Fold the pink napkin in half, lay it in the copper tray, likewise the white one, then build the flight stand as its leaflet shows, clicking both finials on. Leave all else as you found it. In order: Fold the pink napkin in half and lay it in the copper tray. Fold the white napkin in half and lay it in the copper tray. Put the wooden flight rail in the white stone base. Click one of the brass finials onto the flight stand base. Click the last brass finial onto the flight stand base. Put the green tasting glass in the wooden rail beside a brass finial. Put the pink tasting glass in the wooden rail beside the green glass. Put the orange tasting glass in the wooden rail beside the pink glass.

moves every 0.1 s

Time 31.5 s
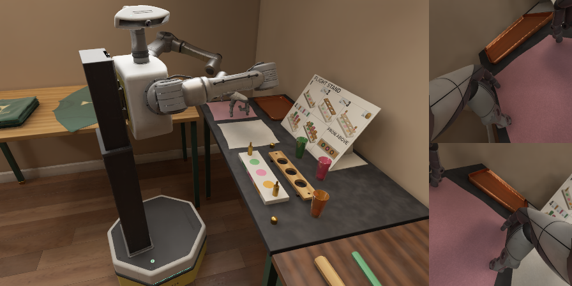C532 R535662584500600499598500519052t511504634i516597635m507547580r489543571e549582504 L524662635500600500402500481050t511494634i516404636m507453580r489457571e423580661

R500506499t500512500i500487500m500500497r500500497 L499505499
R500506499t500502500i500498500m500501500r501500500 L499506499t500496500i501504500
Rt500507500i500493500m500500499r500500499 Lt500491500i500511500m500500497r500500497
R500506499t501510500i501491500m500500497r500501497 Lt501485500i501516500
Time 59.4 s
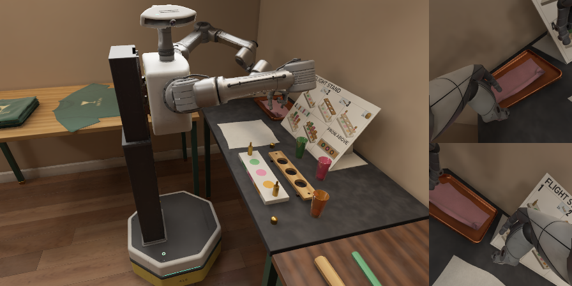C532 R580640561500600501596499527029t513519634i516582635m507547580r489544571e571569466 L566640610501600500404501473028t514480634i517419635m506453580r489456571e481567663

R490510481t498489500i500511500 L490510482t498511500i499489500
R495506491t499491500i500508500 L495506491t499510499i500490500
hold
hold
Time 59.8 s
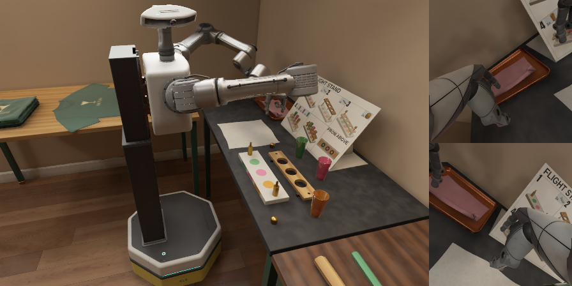C532 R577643554500600500596500527047t511507634i516594635m507547580r489544571e572571462 L562643604500600500404500473046t512491634i516406636m506453580r489456571e484568662

hold
hold
B493496497
L499499499 B480490493
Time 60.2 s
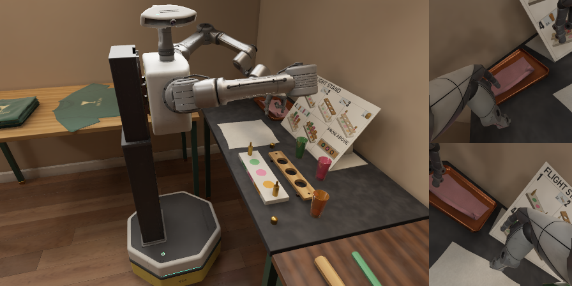C532 R576644553499600499596501526049t511506634i516595635m507547580r489544571e571571461 L562644602500600499404499473049t511493633i516405635m506453580r489456571e484568661

B466483488
B456477483
B449473480
B446472480
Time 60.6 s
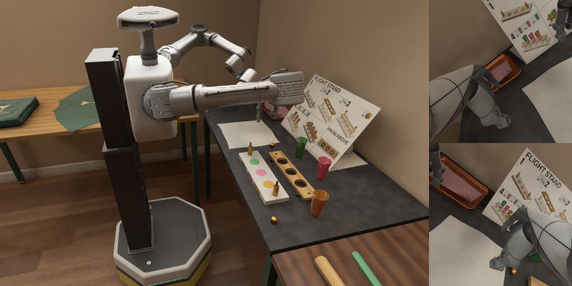C532 R561643531500600500598500522049t511506634i516595635m507547580r489544571e554571442 L550643581500600500402500478049t511493633i516405635m506453580r489456571e476568646

B448474481
B454477482
B464482486
B477488491
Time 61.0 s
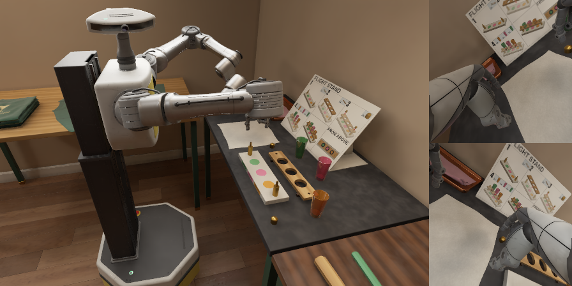C532 R549643513500600500598500517049t511506634i516595635m507547580r489544571e535571422 L539643564500600500402500482049t511493633i516405635m506453580r489456571e467568630

hold
hold
hold
hold
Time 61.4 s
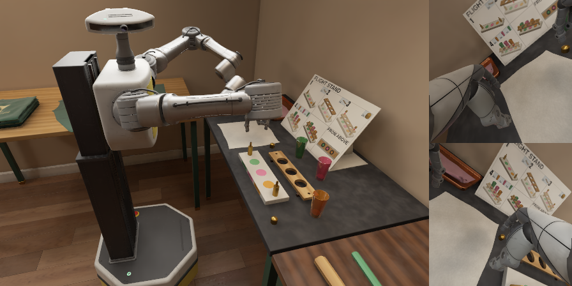C532 R548644512499600500599501517049t511506634i516595635m507547580r489544571e533571420 L539644562500600500401500483049t511493633i516405635m506453580r489456571e466568628

L496496498
hold
hold
hold
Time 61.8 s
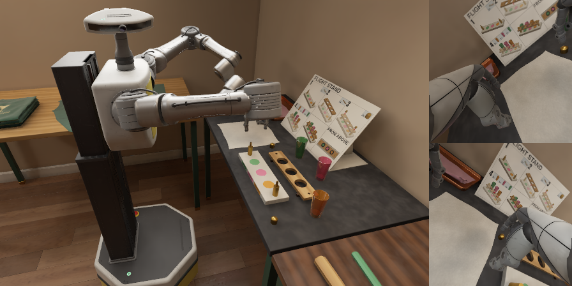C532 R547643511500600500599500517049t511506634i516595635m507547580r489544571e533571420 L538643562500600500401500483049t511493633i516405635m506453580r489456571e466568628

hold
hold
R499504499 L498504499
R500511500i500501500 L498511500t500501500i500499500
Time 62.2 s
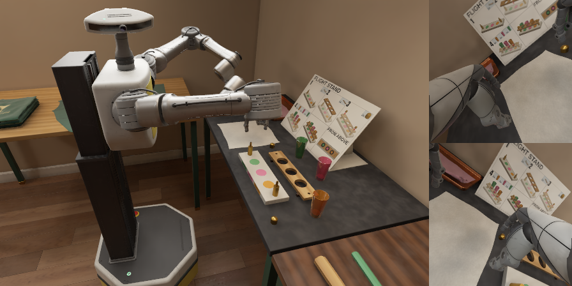C532 R547644511500600500599500517049t511506634i516595635m507547580r489544571e533571420 L538644562500600500401500483049t511493633i516405635m506453580r489456571e466568628

R501522502 L498522501
R501529503 L497529503
R501532504 L496531503
R500529503e502522507 L496529502
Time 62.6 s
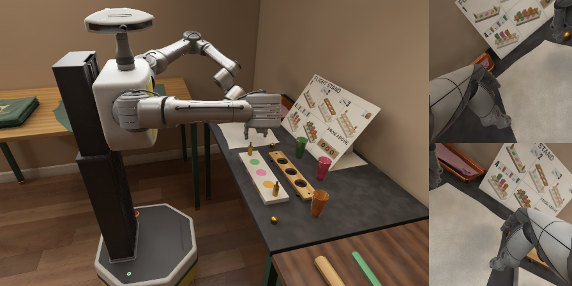C532 R548656513499600499599501517050t511506634i516596635m507547580r489544571e534580423 L537656563500600500401500483050t511494633i516404635m506453580r489456571e467574628

R500522501501500499500e501515505 L497522500
R499515500 L498515500
R500509499 L499508500
R500505499 L499505499
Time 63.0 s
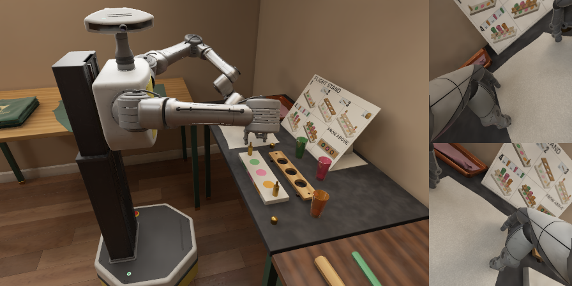C532 R548662514500600500599500517050t511506634i516596635m507547580r489544571e534585424 L536662564500600500401500483050t511494633i516404635m506453580r489456571e468578628

R499501499 L499501499
Li500499500
R499501499
Rt500499499
Ri500499500 Lt500499500i500501500
Rt500502500i500496500 L499501499500500500500
R499501499500499499500t500511500i500487500m500500498r500500498 Lt500497500i500502500
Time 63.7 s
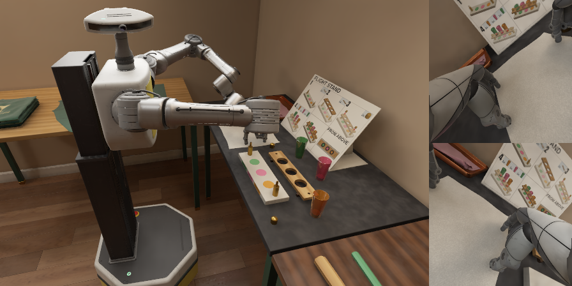C532 R548662514500600500599500517050t511505633i516596635m507547580r489544571e534585424 L536662564501600500401501483050t511494633i516404635m506453580r489456571e468578628

Rt501520500i501479499m500500496r500500497 L499502500t500495500i500504500
Rt502529498i502473497r500500497 Lt501484500i501515500m500500497r500500498
Rt502527497i502478496m500500497r500500497 L499502499501499500500t502471497i502528497r500500497
Rt501520497i501489498m500500498r500500497 Lt504457492i504542492m500500496r500500497
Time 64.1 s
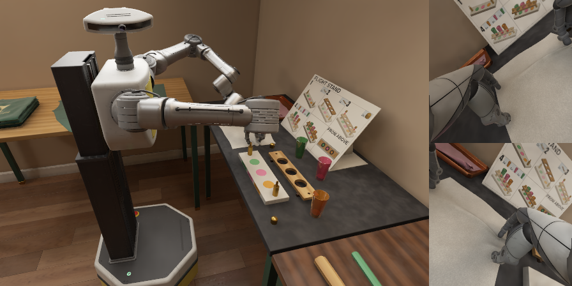C532 R548662514501600500598499518016t515525633i518569633m507547576r489544568e534585424 L536662564501600500402501483036t513485634i516414635m506453578r489456570e468579628

Rt499504499i500502501m500500499r500500499 Lt504461490i504536490m500500497r500500497
R500501499t498495501i498510503m500500502r500500503 L500501500t501476493i502519494r500500497
Rt498488502i498517503r500500505 Lt498498499i500500501r500500499
R499501499500499500500t498493502i498509502 Lt497508503i498491504m500500502r500500503
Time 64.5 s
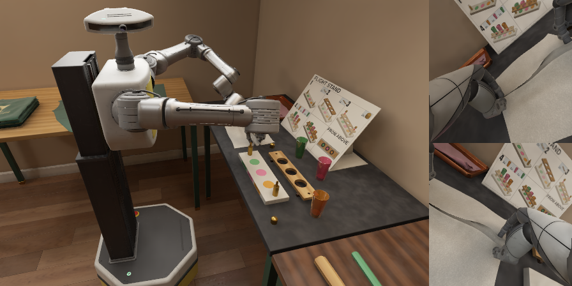C532 R548662514501600500598499518016t515528633i517573634m507547577r489544569e534585424 L536663564501600500402501482000t518458629i519441630m506453575r489456566e469579628

Rt498488502i499512501m500500502 Lt496520505i497480505r500500505
Rt499492501i499506500m500500502 L500500499500499500500t497518505i498482504
Rt498488501i499510500m500500502 Lt497518503i498479503m500500502
Rt498490501i499502500m500500502 Lt497515501i498484501m500500502
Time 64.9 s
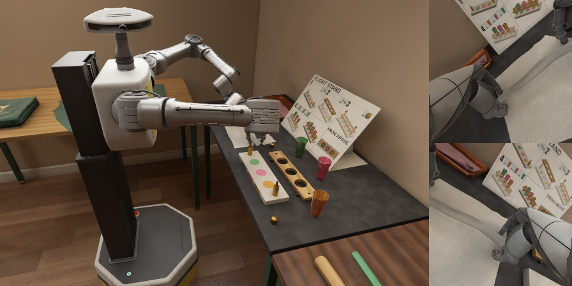C532 R548662514501600500598499519024t514525634i516582635m507547579r489544571e534585424 L537662564501600500402501481014t515470633i517427634m507453577r489456571e469579628

R498502498t498489501i500499500 Lt497516501i498485501m500500502
Rt499494501i501498500 Li499490501m500500502
R498502498500499499500t500497500i501496500 Lt499504501i500496501
Rt500506499i501493499m500500499r500500499 Lt501491499i501507499m500500499r500500499
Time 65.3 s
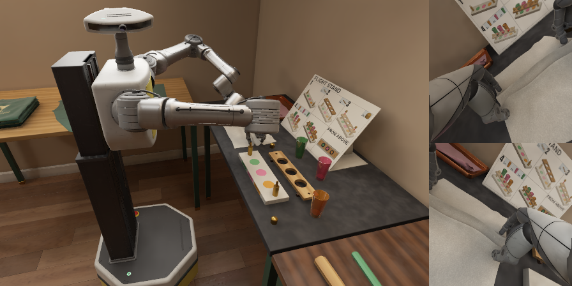C532 R548662514501600500598499519025t514524634i516583635m507547580r489544571e534585423 L537662564501600500402501481030t513481634i516417635m507453580r489456571e469579628

Rt501514498i501486498m500500496r500500497 Lt502481497i502517497m500500496r500500497
Rt502519496i502483496 Lt502473494i503525494
Rt501515497i501489498m500500497r500500497 Lt502475494m500500497r500500497
Rt500508499i500497500m500500497r500500497 Lt500489498i500507499m500500497r500500497
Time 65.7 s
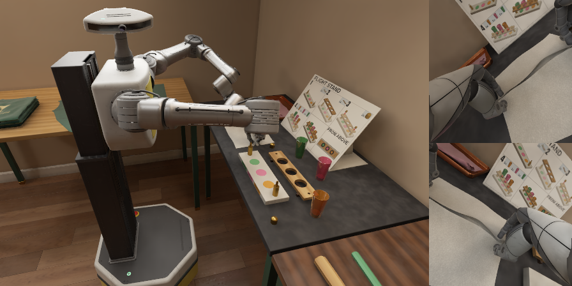C532 R548663514501600500598499519003t517538631i518566632m507547576r489544568e534585423 L536663564501600500402501481000t517459630i519438631m507453576r489456568e469579628

R499500499500500500500t499499501i499503502m500500497r500500497 L499499499t498500501i499498502m500500497r500500497
Rt499498502i499504502m500500497r500500497 Lt498503502i499495502m500500497r500500497
Rm500500497r500501497 Lt498504502i499495502m500500497r500499497
Ri499504501 Lt498505502i499494502m500500497
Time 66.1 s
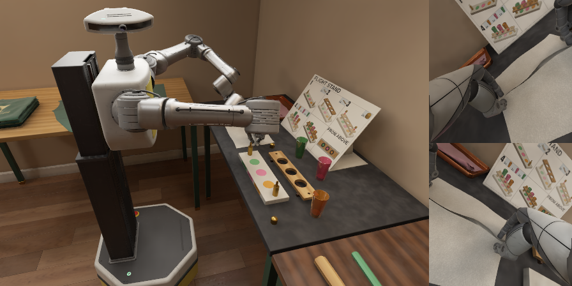C532 R548662514501600500598499520003t517539632i518568634m507547573r489544564e534585423 L536663564501600500402501481000t517460631i518437632m507453572r489456564e469579628

Rt499497501i499503501m500500501r500501500 Lt498506502i499494502m500500499r500499499
Rm500500503r500500502 Lm500500501r500500501
Rt499496501r500499503 Li499495502m500500503r500500502
Rm500500502r500499503 Lr500500503
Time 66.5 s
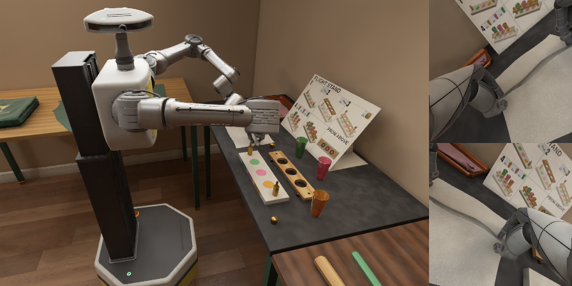C532 R548662514501600500598499520003t517539633i517569634m507547574r489545565e534585423 L537663564501600500402501481002t517461632i518435633m507453572r489455564e469579628

Rt499495502i499503501m500500502 Lt499505502i499495502m500500502
Rt499494502m500500502r500500503 L499501500500499500500t499505502m500501503r500501504
Rt498491502i499504501m500500502r500500504 Lt499508502i499493502m500502504r500501505
Rt499493501i500503500m500500505 Lt499506501i499496501m500501504
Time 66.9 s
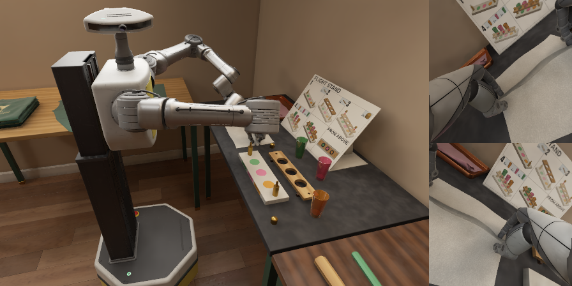C532 R548662514501600500598499520004t517538633i517570635m507547576r489544568e534585423 L536662564501600500402501481004t516463633i517434634m507454575r489456568e469579628

R499502499500499500500t499496501i499502500 Lt499506501
Rt499495502i499502501 L499502499t499504501i498496501m500498503
Rt500498502i500498501 L499502499500499500500t500501501i499500501
Ri500497500 Lt500495499i500504499
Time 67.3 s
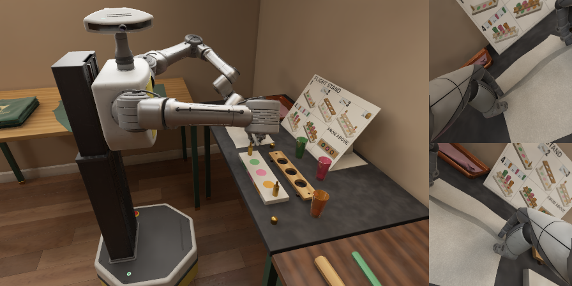C532 R548662514501600501598499520005t516537634i516571635m507547580r489544571e534585423 L537662564501600500402501480006t516465633i517433635m507453579r489456571e469579628

Rt500501501i500495500 L499502499500499501500t502479493i504520493m500500498r500500498
Ri500494500 Lt504463483i507534483m500500496r500500497
R500503498500499500500t500503500 Lt505462479i507534480r500500497
Rt501504500i501495500 Lt504465480m500500497r500500497
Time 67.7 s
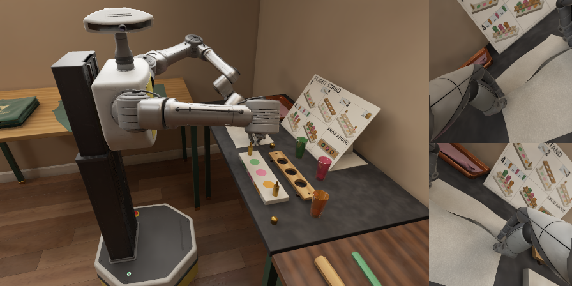C532 R548662514501600501598499521002t517539634i517566636m507547580r489544571e534585423 L537663563501600500402501479000t518457632i518441633m507453576r489456568e469579628

Ri501494500 L499501500500499500500t504465480m500500497r500500497
Rt500499500i501494500 Lt504465480i507533480m500500497r500500497
R500503499i501494500 Lt504464480i507534480m500500497r500500497
Ri501493499 Lt504464480m500500497r500499497
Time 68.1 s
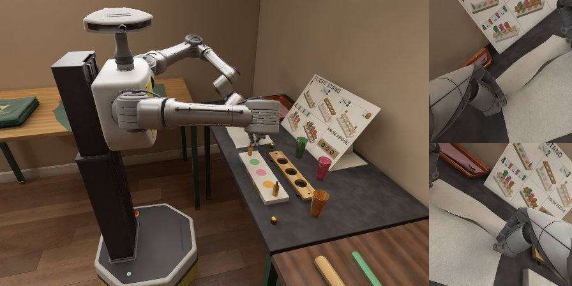C532 R548662514501600501598499521000t517539635i517560636m507547580r489544571e534585423 L536662563501600500402501479000t518456632i518441633m507453573r489456565e469579628

R499499498i501493499 L499498501500501500500t504464480m500500497r500499497
R499493498499501501500i501493498 L499492501500502501500t505463480i508535479m500500497r500499497
R499486499499502501500i501495499 L500485500t505463479m500500497r500499498
R498480499t501511497i501491497m500500499 L500479499500501500500t505463479i508536478m500499498
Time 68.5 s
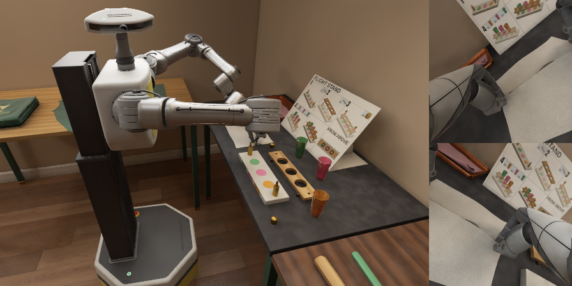C532 R548660514500600500598500520000t516537635i518554635m507547580r489544571e534583423 L537660564500600500402500480000t518456632i518441633m507453569r489455561e468577628

R497478499t503528489i504475488m500500497r500500497 L501478499t505462479m500499498r499498499
R496480499t506543478i509462475m500500496e499486500 L501480499t505462479
R497484499t507547474i510458471r500500497e499487500 L501484499t505462478
R499489499t507547474m500500497r500500497 L501489500t505462478i508537477
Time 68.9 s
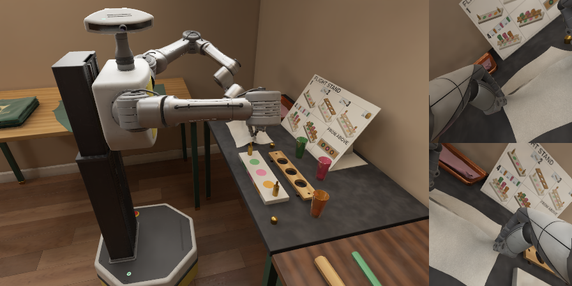C532 R547652514501600500598499520000t517540634i518554635m507547577r489544568e534578422 L537652564500600500402500481000t518456632i518441634m507451568r488453560e467573629

R499500499t507545475m500500497r500500497 L499500499t505462478
R499498500t506541476i511453469m500500497r500500497 Lt505462478
R500498499500500500500t505538477i511451468m500500497r500501497 Lt505462478
Rt505537477m500500497r500501497 Lt505462478
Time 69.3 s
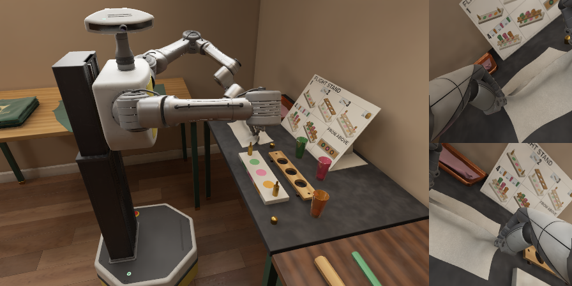C532 R547652514501600500598499520000t518547633i517560637m507547573r489544564e534578422 L537652564500600500402500481000t518456632i518440634m507451568r488453560e467573629

Rt505537477m500500497r500501497 Lt505462478
Rt505537477m500500497 Lt505462478
Rt505537477m500501497r500501498 Lt505462478
Rt505537477 Lt505462478
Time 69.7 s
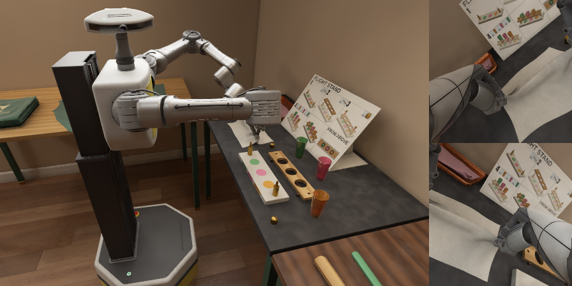C532 R548652514501600500598500520000t518547633i517560637m507547569r489545561e534577422 L537652564500600500402500481000t518456632i518440634m507451568r488453560e467573629

Rt505537477m500501498r500501499 Lt505462478
Rt505537477m500501499 Lt505462478
Rt505537477 Lt505462478
Rt505537477 Lt505462478
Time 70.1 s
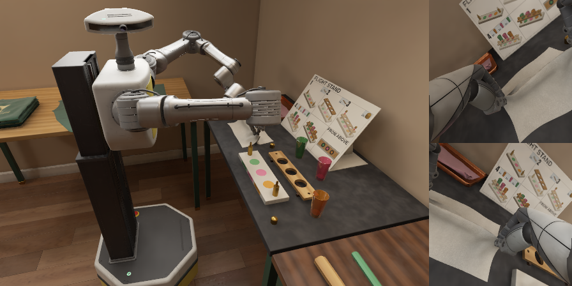C532 R548652514501600500598499520000t518548632i517561637m507549568r489546560e534577422 L537652564500600500402500481000t518456632i518440634m507451568r488453560e467573629

Rt505537477 Lt505462478
Rt505537477 Lt505462478
Rt505537477 Lt505462478
Rt505537477 Lt505462478
Rt505537477 Lt505462478
Rt505537477 Lt505462478
Rt505537477 Lt505462478
Rt505537477 Lt505462478
Rt505537477 Lt505462478
Rt505537477 Lt505462478
Rt505537477 Lt505462478
Rt505537477 Lt505462478
Rt505537477 Lt505462478
Rt505537477 Lt505462478
Rt505537477 Lt505462478
Rt505537478 Lt505462478
Rt505537478 Lt505462478
Rt505537477 Lt505462478
Rt505537477 Lt505462478
Rt505537477 Lt505462478
Rt505536478 Lt505462478
Rt505536478 Lt505462478
Rt505536478 Lt505462478
Rt505537478 Lt505462478
Rt505537478 Lt505462478
Rt505536478 Lt505462478
Rt505536478 Lt505462478
Rt505536478 Lt505462478
Rt505536478 Lt505462478
Rt505536478 Lt505462478
Rt505536478 Lt505462478
Rt505536478 Lt505462478
Rt505536478 Lt505462478
Rt505536478 Lt505462478
Rt505536478 Lt505462478
Rt505536478 Lt505462478
Rt505536478 Lt505462478
Rt505536478 Lt505462478
Rt505536478 Lt505462478
Rt505536478 Lt505462478
Rt505536478 Lt505462478
Rt505536478 Lt505462478
Rt505536478 Lt505462478
Rt505536478 Lt505462478
Rt505536478 Lt505462478
Rt505536478 Lt505462478
Rt505536478 Lt505462478
Rt505536478 Lt505462478
Rt505536478 Lt505462478
Rt505536478 Lt505462478
Rt505536478 Lt505462478
Rt505536478 Lt505462478
Rt505536478 Lt505462478
Rt505536478 Lt505462478
Rt505536478 Lt505462478
Rt505536478 Lt505462478
Rt505536478 Lt505462478
Rt505536478 Lt505462478
Rt505536478 Lt505462478
Rt505536478 Lt505462478
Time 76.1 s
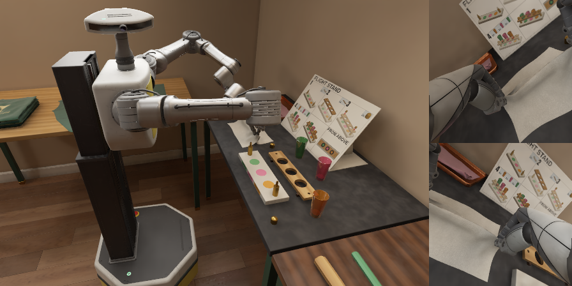C532 R548652514501600500598499520000t518548632i517561637m507549568r489546560e534577422 L537652564500600500402500481000t518456632i518440634m507451568r488453560e467573629

Rt505536478 Lt505462478
Rt505536478 Lt505462478
Rt505536478 Lt505462478
Rt505536478 Lt505462478
Rt505536478 Lt505462478
Rt505536478 Lt505462478
Rt505536478 Lt505462478
Rt505536478 Lt505462478
Rt505536478 Lt505462478
Rt505536478 Lt505462478
Rt505536478 Lt505462478
Rt505536478 Lt505462478
Rt505536478 Lt505462478
Rt505536478 Lt505462478
Rt505536478i511449468 Lt505462478
Rt505536478 Lt505462478
Rt505536478 Lt505462478
Rt505536478 Lt505462478
Rt505536478 Lt505462478
Rt505536478 Lt505462478
Rt505536478 Lt505462478
Rt505536478 Lt505462478
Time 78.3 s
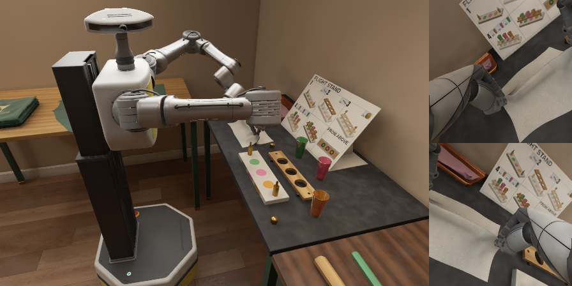C532 R548652514501600500598499520000t518548632i517561637m507549568r489546560e534577422 L537652564500600500402500481000t518456632i518440634m507451568r488453560e467573629

R499497500t505536478 L500497499t505462478
R499492501t505536478 L500491500t505462478
R499484504t505536478 L502482503t505462478
R500474508500501500500t505536478 L503472508t505462478
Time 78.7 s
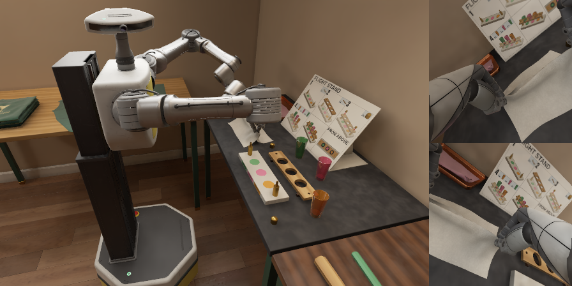C532 R548647515501600500598499519000t518548632i517561637m507549568r489546560e534576423 L538648565500600500402500481000t518456632i518440634m507451568r488453560e466572629

R502466513t505536478 L506464512500501500500t505462478
R505462517500502500500t505536478e497475516 L508461517500502500500t505462478
R507462521t505536478 L510462520t505462478
R509464524501502500500t505536478 L512465524500502500500t505462478
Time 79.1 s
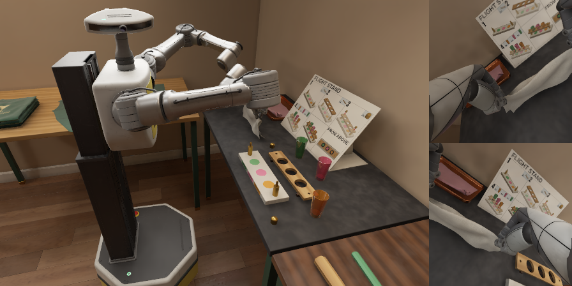C532 R550633523500600500599500517000t518548632i517561637m507549568r489546560e532566429 L542633573500600500402500483000t518456632i518440634m507451568r488453560e459565631

R511467526t505536478 L514467527t505462478
R512469527500502500500t505536478 L515469528500501500500t505462478
R512470527t505536478 L515470528500501500500t505462478
R512471526t505536478e495487526 L514471527t505462478
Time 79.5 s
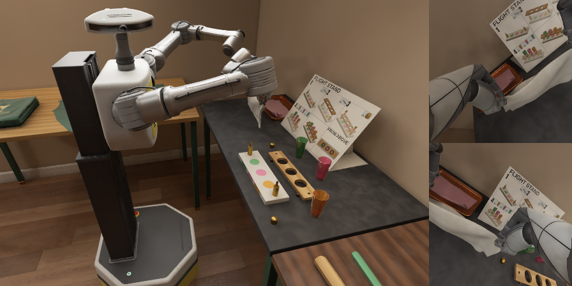C532 R556620535500600500599500515000t518548632i517561637m507549568r489546560e531560439 L548620585500600500401500485000t518456632i518440634m507451568r488453560e453562633

R510474523501501499500t505536478e494487523 L512474523501501499500t505462478
R507479516t505536478 L508480516t505462478
R504486508t505536478 L504487509t505462478
Rt505536478 L502493503t505462478
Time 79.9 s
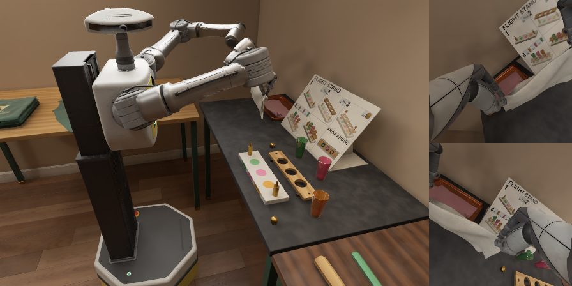C532 R558613541500600500599500514000t518548632i517561637m507549568r489546560e529556446 L551614591500600500401500486000t518456632i518440634m507451568r488453560e452561633

R500498499t505536478 Lt505462478
Rt505536478 Lt505462478
Rt505536478 Lt505462478
Rt505536478 Lt505462478
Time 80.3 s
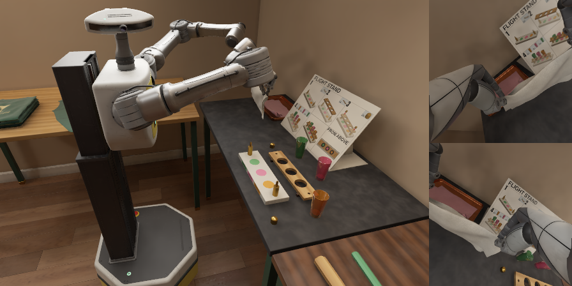C532 R559613541500600501599499514000t518548632i517561637m507549568r489546560e529555446 L552613591500600500401500485000t518456632i518440634m507451568r488453560e452561633

R499499499t505536478 Lt505462478
Rt505536478 Lt505462478 B504502502
Rt505536478 Lt505462478 B513506505
Rt505536478 L500499500t505462478 B524511508
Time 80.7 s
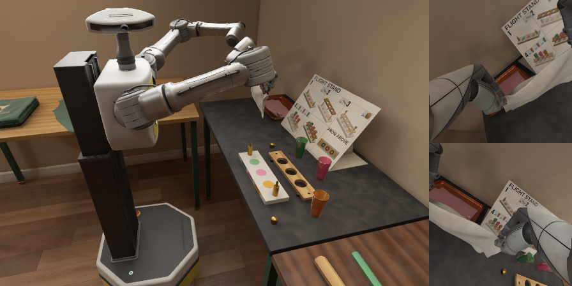C532 R560612544501600501599499515000t518548632i517561637m507549568r489546560e531556449 L553612594501600501401501485000t518456632i518440634m507451568r488453560e453561635

Rt505536478 Lt505462478 B534516512
Rt505536478 Lt505462478 B542520515
Rt505536478 Lt505462478 B547522516
Rt505536478 Lt505462478 B548523517
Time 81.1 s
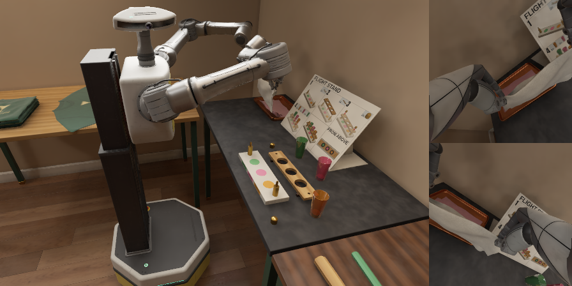C532 R575614563500600501598500519000t518548632i517561637m507549568r489546560e547556464 L565614612500600500402500480000t518456632i518440634m507451568r488453560e461561647

Rt505536478 Lt505462478 B546522517
Rt505536478 L497497498500500500500t505462478 B542520515
Rt505536478 Lt505462478 B536517512
Rt505536478 Lt505462478 B527513509
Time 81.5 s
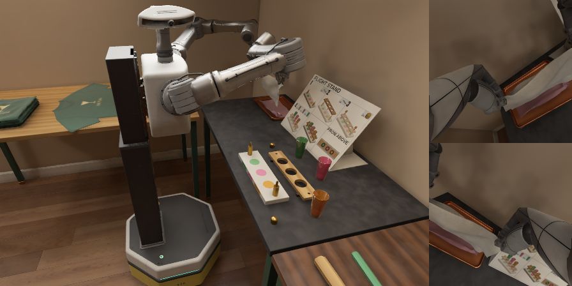C532 R586613580500600501597500523000t518548632i517561637m507549568r489546560e563555481 L574613629500600500403500476000t518456632i518440634m507451568r488453560e470560660

Rt505536478 L499498497t505462478 B515507506
Rt505536478 Lt505462478
Rt505536478 Lt505462478
Rt505536478 Lt505462478
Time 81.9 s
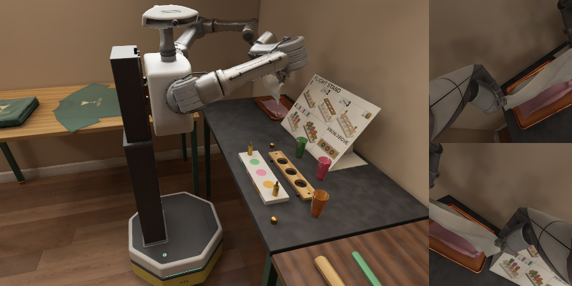C532 R587612582501600501597499524000t518548632i517561637m507549568r489546560e567555485 L574612631500600500403501476000t518456632i518440634m507451568r488453560e471560663

Rt505536478 Lt505462478
Rt505536478 Lt505462478
Rt505536478 Lt505462478
Rt504536478 Lt505462478
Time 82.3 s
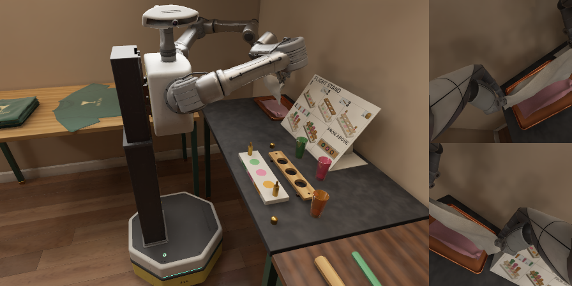C532 R587613583500600501597500524000t518548632i517561637m507549568r489546560e567556485 L575613632500600500403500476000t518456632i518440634m507451568r488453560e472561663

Rt504536478 Lt505462478
Rt504536478 Lt505462478
Rt504536478 L499499499t505462478
Rt504536478 Lt505462478
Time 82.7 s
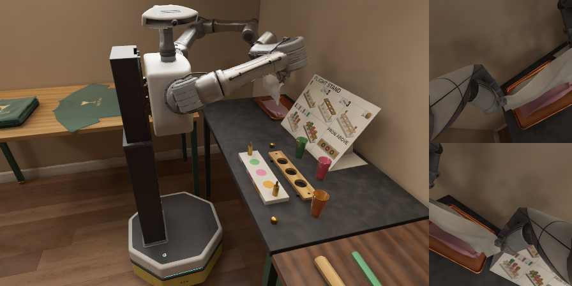C532 R587613583500600501597499524000t518548632i517561637m507549568r489546560e566555485 L575613632500600500403500476000t518456632i518440634m507451568r488453560e471561663

Rt504536478 Lt505462478
Rt504536478 Lt505462478
Rt504536478 Lt505462478
Rt504536478 Lt505462478
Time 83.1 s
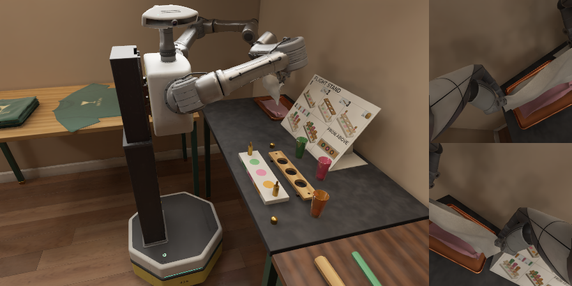C532 R587613582500600501597499524000t518548632i517561637m507549568r489546560e567555485 L575613632500600500403500476000t518456632i518440634m507451568r488453560e471561663

Rt504536478 Lt505462478
Rt504536478 Lt505462478
Rt504536478 Lt505462478
Rt504536478 Lt505462478
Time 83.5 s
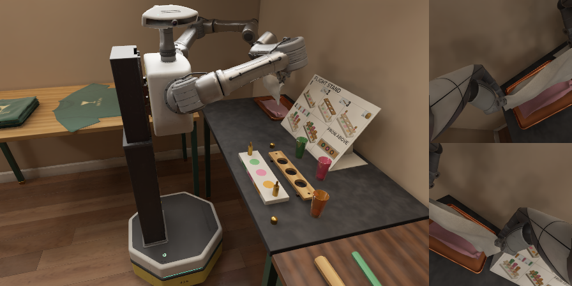C532 R587613583500600501597499524000t518548632i517561637m507549568r489546560e567555485 L575613632500600500403500476000t518456632i518440634m507451568r488453560e471561663

Rt504536478 Lt505462478
Rt504536478 Lt505462478
Rt504536478 Lt505462478
Rt504536478 Lt505462478
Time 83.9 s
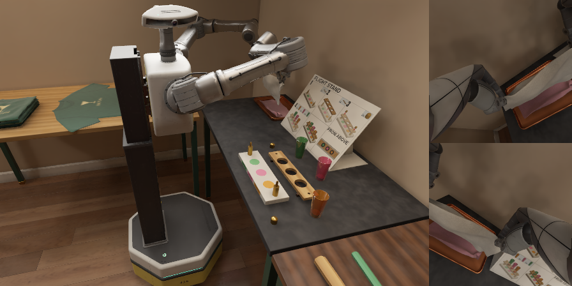C532 R587613583500600501597499524000t518548632i517561637m507549568r489546560e566555485 L575613632500600500403500476000t518456632i518440634m507451568r488453560e471561663

Rt504536478 Lt505462478
Rt504536478 Lt505462478
Rt504536478 Lt505462478
Rt504536478 Lt505462478
Rt504536478 Lt505462478
Rt504536478 Lt505462478
Rt504536478 Lt505462478
Rt504536478 Lt505462478
Rt504536478 Lt505462478
Rt504536478 Lt505462478
Rt504536478 Lt505462478
Rt504536478 Lt505462478
Rt505536478 Lt505462478
Rt505536478i511449468 Lt505462478
Rt505536478 Lt505462478
Rt504536478 Lt505462478
Rt505536478 Lt505462478
Rt505536478 Lt505462478
Rt505536478 Lt505462478
Rt505536478 Lt505462478
Rt505536478 Lt505462478
R499500498t505536478 L500500498t505462478
R499505498t505536478 L500504498t505462478
